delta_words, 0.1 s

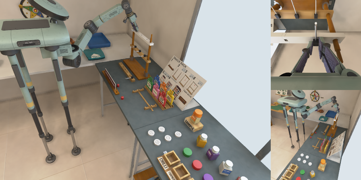R 63 579 1668, 46 86 21, -43 0 90, 17. Base. Camera 1772, 6 62 78, 100 -9 0

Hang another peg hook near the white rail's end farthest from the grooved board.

R tipaway 0 open 10 B500500500
